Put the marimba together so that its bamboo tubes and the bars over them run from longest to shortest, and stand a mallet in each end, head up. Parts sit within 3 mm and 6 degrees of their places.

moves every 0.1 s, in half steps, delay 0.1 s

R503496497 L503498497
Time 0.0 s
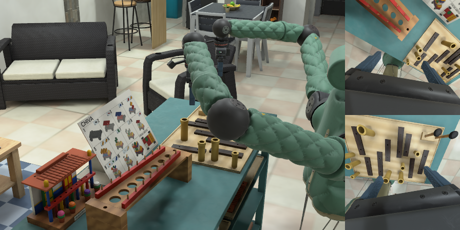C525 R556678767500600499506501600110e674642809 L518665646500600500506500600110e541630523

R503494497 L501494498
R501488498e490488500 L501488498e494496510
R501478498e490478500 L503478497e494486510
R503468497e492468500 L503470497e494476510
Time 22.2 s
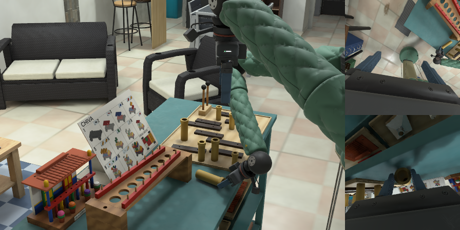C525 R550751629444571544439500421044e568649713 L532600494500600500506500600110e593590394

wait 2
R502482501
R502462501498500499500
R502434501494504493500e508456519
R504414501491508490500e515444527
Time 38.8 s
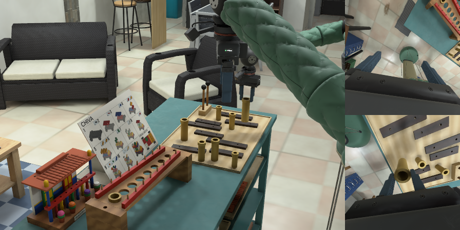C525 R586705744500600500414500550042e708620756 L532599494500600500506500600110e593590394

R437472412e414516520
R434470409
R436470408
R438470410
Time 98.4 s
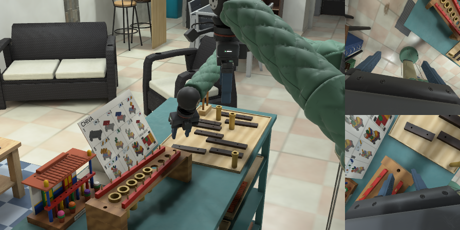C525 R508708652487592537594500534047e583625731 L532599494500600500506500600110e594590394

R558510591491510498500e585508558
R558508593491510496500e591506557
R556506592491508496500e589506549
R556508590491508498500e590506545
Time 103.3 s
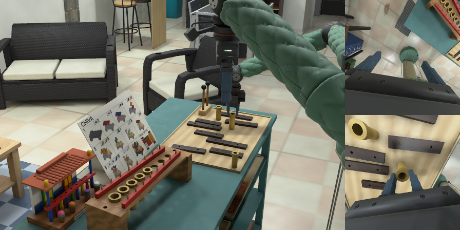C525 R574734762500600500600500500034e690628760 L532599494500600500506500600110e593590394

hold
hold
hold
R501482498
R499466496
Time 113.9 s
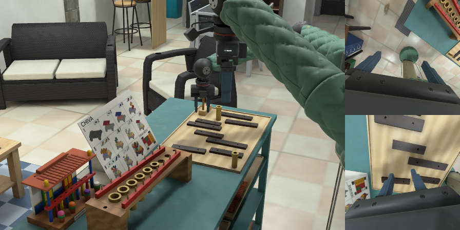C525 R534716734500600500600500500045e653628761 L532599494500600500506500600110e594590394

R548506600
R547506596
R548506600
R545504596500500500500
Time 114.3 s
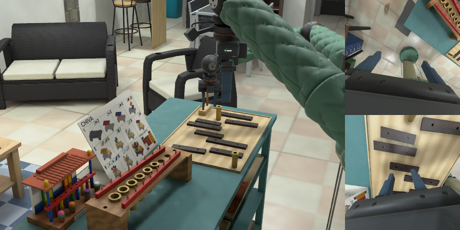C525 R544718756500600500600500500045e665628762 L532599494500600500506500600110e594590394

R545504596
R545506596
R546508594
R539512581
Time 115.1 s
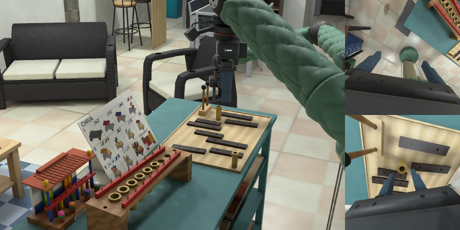C525 R559726790500600500600500500045e676628761 L532599494500600500506500600110e594590394

hold
hold
hold
hold
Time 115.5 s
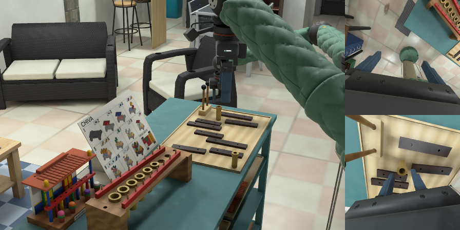C525 R559728790500600500600500500045e675628762 L532599494500600500506500600110e594590394

hold
R501496494
R501494494
R501494496
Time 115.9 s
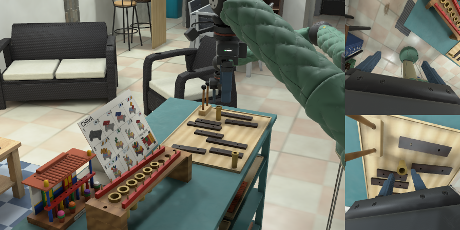C525 R559728790500600500600500500045e675628762 L532599494500600500506500600110e594590394

hold
hold
R502506500
R502518500
R501526498
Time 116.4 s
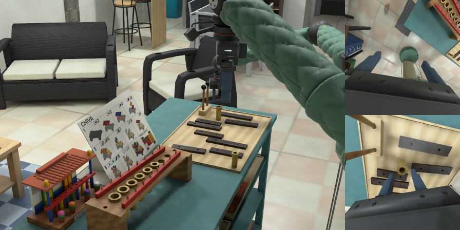C525 R559728790500600500600500500045e675628762 L532599494500600500506500600110e594590394

R501526498
R501522498
R501518498
R501508498
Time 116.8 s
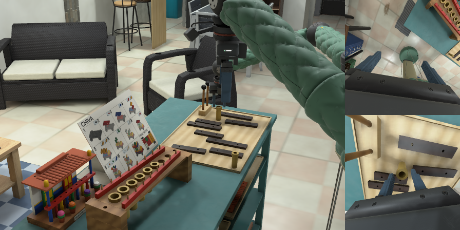C525 R559735790500600500600500500045e673629762 L532599494500600500506500600110e594590394

hold
hold
R501496498500500500460
R501496498500500500460
R501496498500500500460
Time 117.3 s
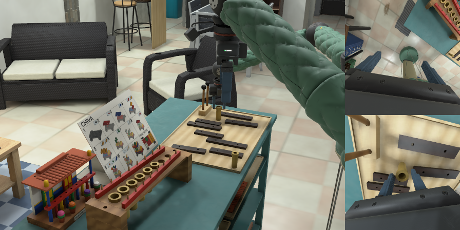C525 R559736790500600500600500500045e672629762 L532599494500600500506500600110e594590394

R501496498500500500465
hold
hold
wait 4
R501480498
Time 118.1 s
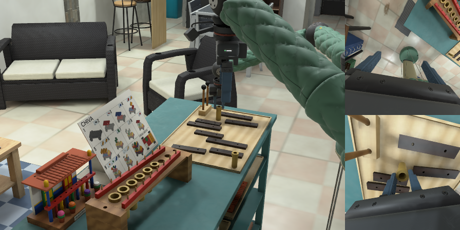C525 R559736790500600500600500500032e672629762 L532599494500600500506500600110e594590394

R501462494
R492452475
R481452451
R471460427
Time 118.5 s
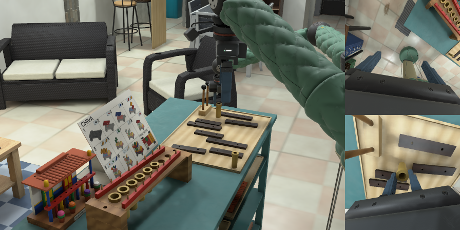C525 R558730788500600500600500500032e674628762 L532599495500600500506500600110e594590394

R462468406
R458470397
R456470397
R459472401
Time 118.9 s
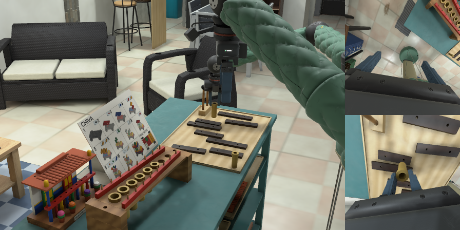C525 R550723769500600500600500500032e671628762 L532599494500600500506500600110e594590394

R459470401e449500500
R460470398e442496497 Le491496506
R458470397e434496499
R457468395e431500493
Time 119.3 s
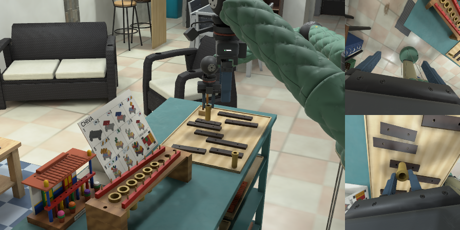C525 R541718748500600500600500500032e662628761 L532599495500600500506500600110e594590394

R457468395e429496494
R458472399e426494490
R458470399e421494487
R461472400e421496485
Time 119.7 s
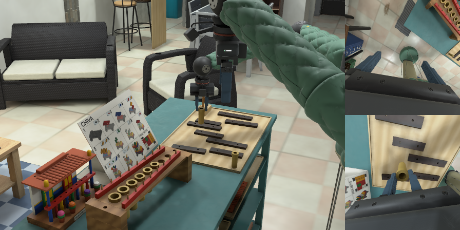C525 R531712726500600500600500500032e650627760 L532599494500600500506500600110e594590394

R460472398e416494482
R458470397
R458470399
R458470399
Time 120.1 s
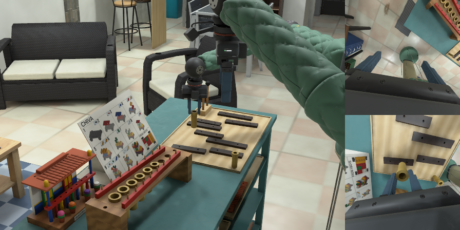C525 R521706704500600500600500500032e634626757 L532599494500600500506500600110e594590394

R458470399500500502500e408490466
R458470399e405486462
R459470401e404488457
R460470396
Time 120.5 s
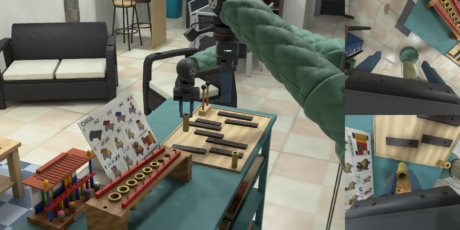C525 R512701683500600500600500500032e617623751 L532599494500600500506500600110e594590394

R460470398
R458470399
R459474401e409490443
R458470399e405486434
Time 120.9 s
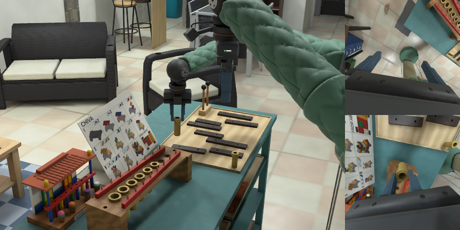C525 R502695661500600500600500500032e599621742 L532599494500600500506500600110e594591394

R461472402e413488434
R461486402e414500430
R460500407e418508429
R471536429e432520438
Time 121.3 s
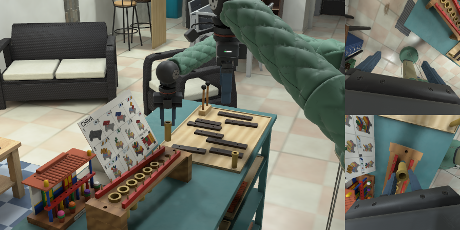C525 R493690639500600500600500500032e581619729 L532600494500600500506500600110e594590394

R483564453e450532452
R494560481 Le487508507
R499542496
R503520503
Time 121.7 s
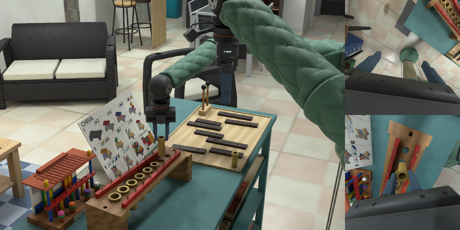C525 R488701627500600500600500500032e572623720 L532600494500600500506500600110e594590394

R505502503
hold
hold
hold
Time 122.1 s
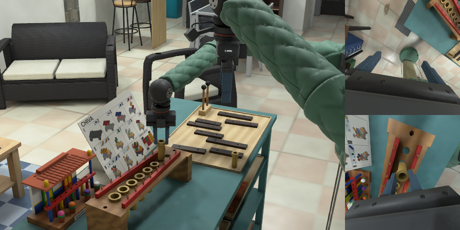C525 R488704627500600500600500500032e572625720 L532599494500600500506500600110e594590394

hold
R501498504
R501500506
R503498505
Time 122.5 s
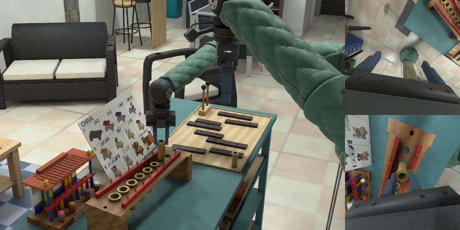C525 R488704627500600500600500500032e572625720 L532600494500600500506500600110e594590394

hold
hold
hold
R502504500
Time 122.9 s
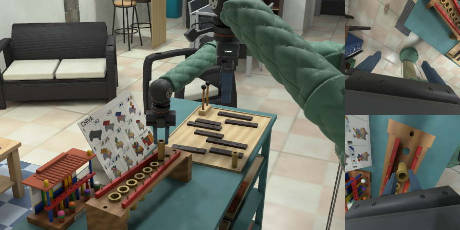C525 R488704628500600500600500500032e572625720 L532599494500600500506500600110e594590394

R502512500
R502512501
R502508501e490502490
R502508501e489502488
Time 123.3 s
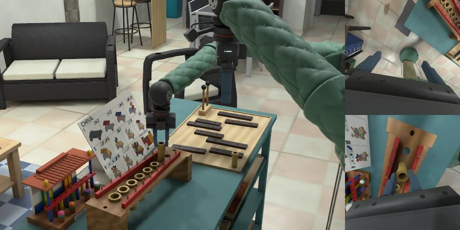C525 R488707627500600500600500500032e572626720 L532600494500600500506500600110e594590394

R502506501e489508488
hold
hold
hold
R503506503
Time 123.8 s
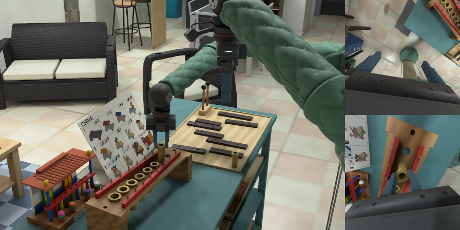C525 R488708627500600500600500500032e571626720 L532599494500600500506500600110e594590394

R503518503
R502538501
R502552501
R502554501
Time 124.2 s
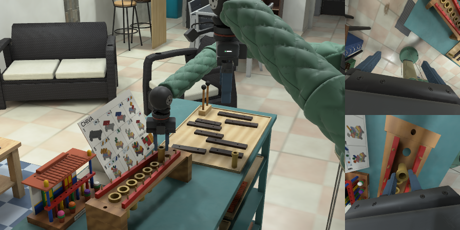C525 R488713627500600500600500500032e571628719 L532599494500600500506500600110e594590394

R502542501
R502528501
R502516501500500500510e489512486
R502506501500500500507e489502488
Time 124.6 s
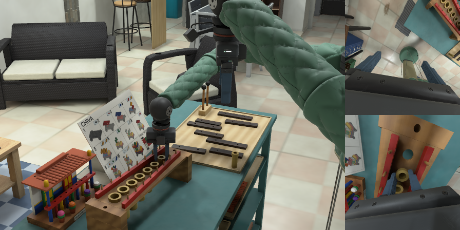C525 R488723628500600500600500500032e571633718 L532600494500600500506500600110e594590394

hold
hold
hold
R502498501
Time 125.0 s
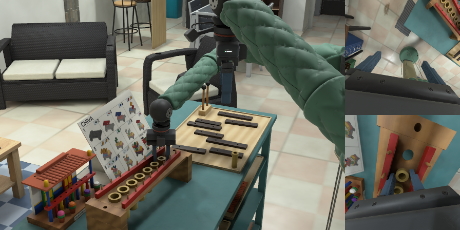C525 R488724627500600500600500500039e570633718 L532599494500600500506500600110e594591394

hold
hold
R502482501
R505466503
R514442507500498500500
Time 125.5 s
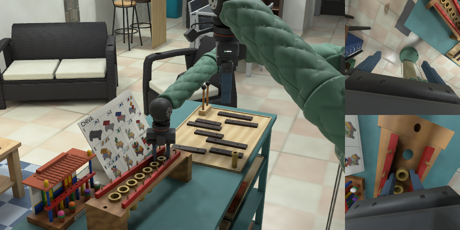C525 R488722627500600500600500500039e570632718 L532600494500600500506500600110e594591394

R530428516500494500500
R554432529498492500500e532472534
R579452539498492500505
R591468549500494500500
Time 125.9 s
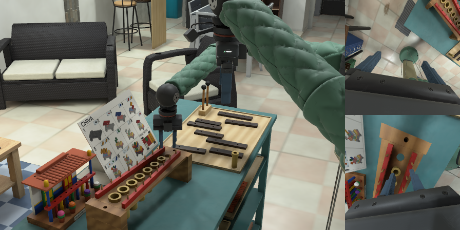C525 R496709632500600500600500505039e576626724 L532600494500600500506500600110e594590394

R596480552500494500500
R598492549500492498500e567498550
R596502550500492498500e569502548
R596512550501492498500e570508547
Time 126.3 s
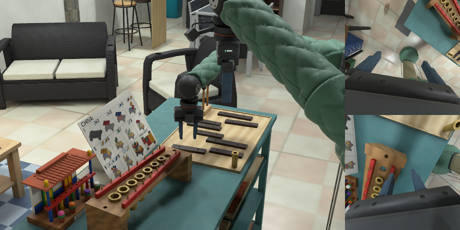C525 R517705642499600500599501510044e593624738 L532599494500600500506500600110e594590394

R597520547501492498500e572512543
R595522546500492500500e575512538
R595524546500494500500e578514537
R595526548500494500500e579510533
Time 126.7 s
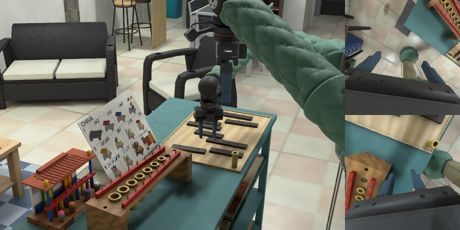C525 R537710652500600500599500516044e611626748 L532599494500600500506500600110e594590394

R595526548500492498500
R590526545500492498500
R588534543500492500500
R571548533500492500500
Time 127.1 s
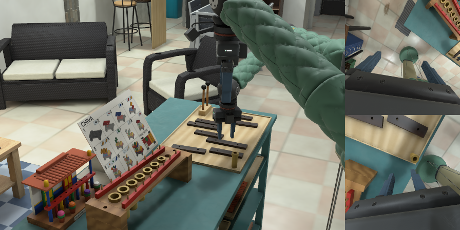C525 R557716662500600500598500521044e632628756 L532599494500600500506500600110e594590394

R551562523500494500500
R525554513502496500500
R509538504
R501518498500498500500
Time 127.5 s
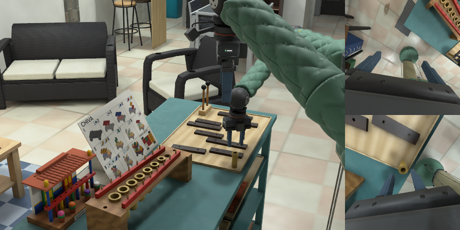C525 R566728667500600500597500526044e643632759 L532599494500600500506500600110e593590394

hold
R504496499500500500500
hold
hold
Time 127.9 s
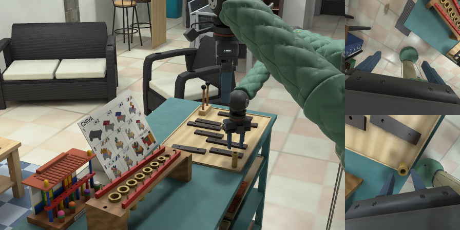C525 R566730667500600500597500526044e642632759 L532599494500600500506500600110e593590394

hold
R499496496
hold
R501496496
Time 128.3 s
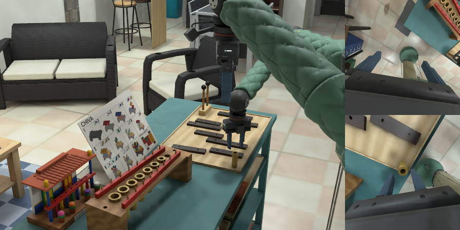C525 R566730667500600500597500526044e642632759 L532599494500600500506500600110e593590394

hold
hold
R502498500
R504504499
R506514499
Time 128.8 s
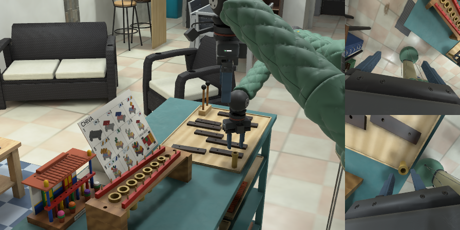C525 R566730667500600500597500526044e642632759 L532599494500600500506500600110e593590394

R505522497
R503526497e476502495
R504526499
R502522500
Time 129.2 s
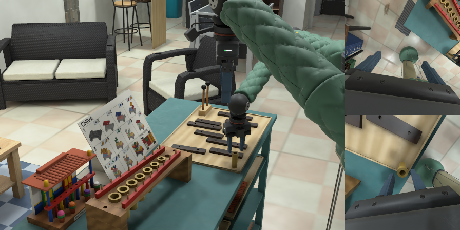C525 R566734666500600500597500526044e640633758 L532599494500600500506500600110e593590394

R504514499
R502504500
hold
R501498498500500500460
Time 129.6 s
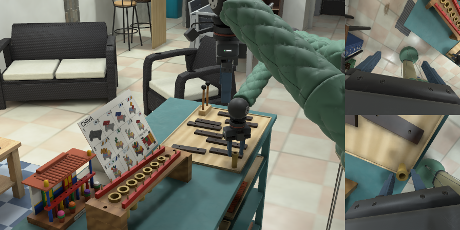C525 R566738666500600500597500526044e639634758 L532599494500600500506500600110e593590394

R503498497500500500460
R502498500500500500460
hold
R502498500500500500490
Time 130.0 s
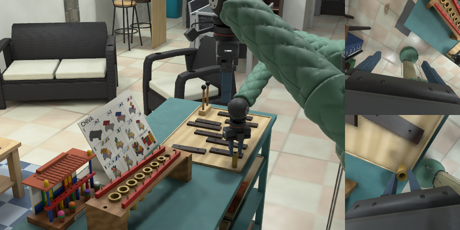C525 R566738666500600500597500526028e639634758 L532599494500600500506500600110e593590394

R502498500500500500490
R502498500500500500490
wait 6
R504498499
hold
hold
hold
R502484500
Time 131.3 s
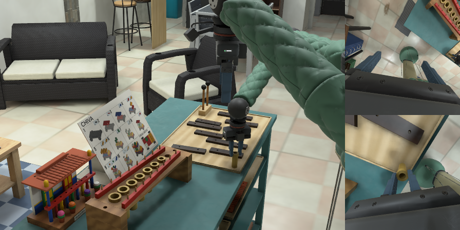C525 R566738666500600500597500526028e639634758 L532599494500600500506500600110e593590394

R500466500
R491442498
R477422497
R452420497
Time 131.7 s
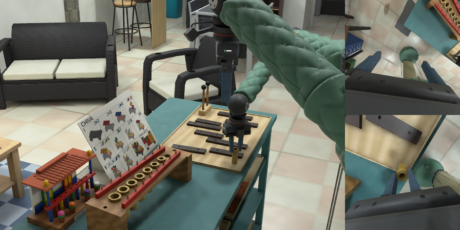C525 R566732666500600500597500526028e641633758 L532599494500600500506500600110e593590394

R431428493e446478488
R418436490
R412438492
R413444487
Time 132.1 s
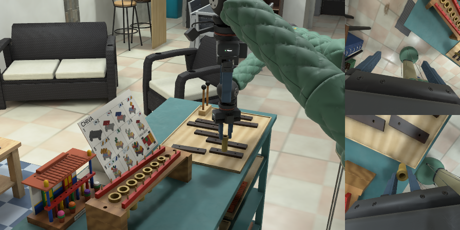C525 R552716665500600500597500526028e633628757 L532599494500600500506500600110e593590394

R415448481e420482473
R414452475e414482466
R413456469e411482463
R411460461e408486458
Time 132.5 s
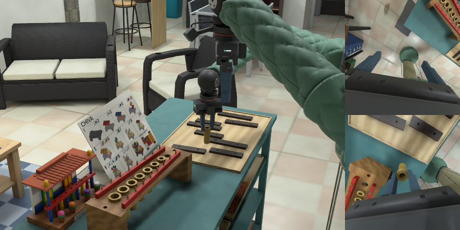C525 R532705662501600500597499526028e618625752 L532599494500600500506500600110e593590394

R412464455e402486449
R416474449e405492446
R415474444e404490440
R421484442
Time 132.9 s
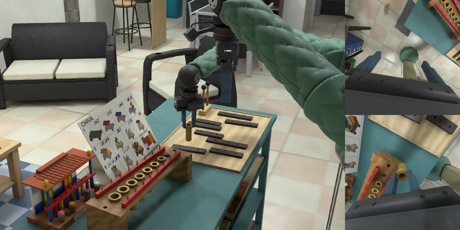C525 R513698652501600500597499526028e600621742 L532599494500600500506500600110e594590394

R427492441
R446522453
R464542469
R482544486
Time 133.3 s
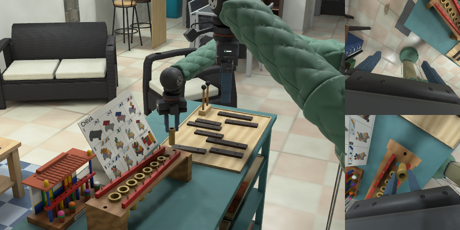C525 R497698640501600500597499526028e584621731 L532600494500600500506500600110e594590394

R495534497
R502518501e487508489
hold
hold
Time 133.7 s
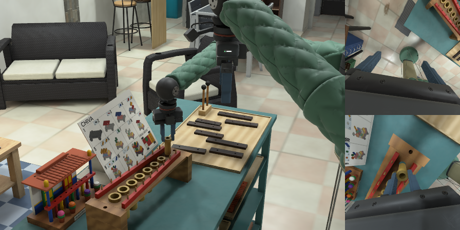C525 R494706638500600500597500526028e580624728 L532599494500600500506500600110e594590394

R502498501
hold
hold
R503496503
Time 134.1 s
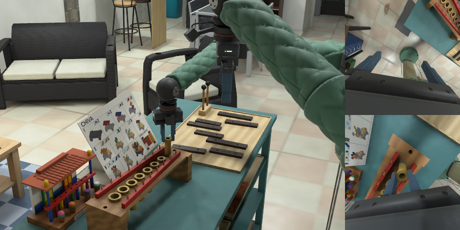C525 R494706638500600500597500526028e580624728 L532599494500600500506500600110e594590394

hold
hold
hold
R502504501
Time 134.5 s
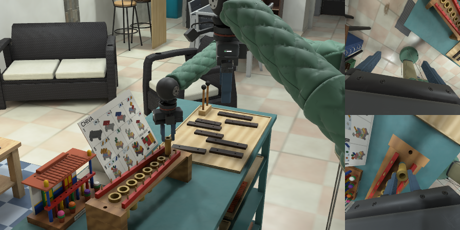C525 R494706639500600500597500526028e581624728 L532599494500600500506500600110e594590394

R502510501
R502512501
R500508502
R500508502
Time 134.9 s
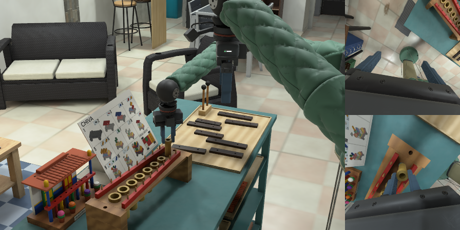C525 R494709639500600500597500526028e580625728 L532599494500600500506500600110e594590394

R502506501
hold
hold
hold
R502512501
